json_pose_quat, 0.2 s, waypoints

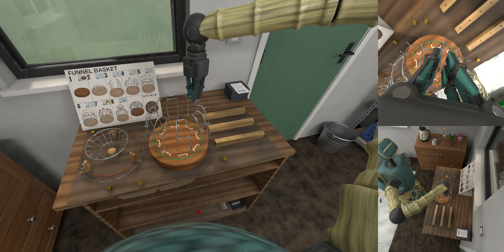R 680 -126 1095, 1 0 -100, -78 -63 -1, 14. Base. Head -9 44. Camera 132 -14 1459, 71 -11 -70, -16 -99 0
{"arm": {"position": [0.680, -0.126, 1.095], "rotation": [0.002, -0.902, 0.432, -0.002], "gripper": 0.014}, "base": [0.000, 0.000, 0.000], "head": [-0.159, 0.774]}

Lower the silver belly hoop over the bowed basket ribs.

{"arm": {"position": [0.680, -0.123, 1.124], "rotation": [0.001, -0.900, 0.436, 0.002], "gripper": 0.010}}
